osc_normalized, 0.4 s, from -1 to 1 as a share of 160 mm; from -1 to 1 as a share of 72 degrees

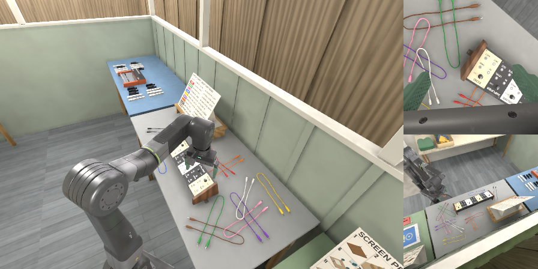R 448 -104 351, 0 0 -100, -6 100 0, 110. Base. Camera -45 -315 1012, 70 30 -65, 41 -91 2

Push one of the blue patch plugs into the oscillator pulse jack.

[0.228, 0.305, -0.179, -0.032, -0.005, 0.291, 0.41, 0.000, 0.000, 0.000]
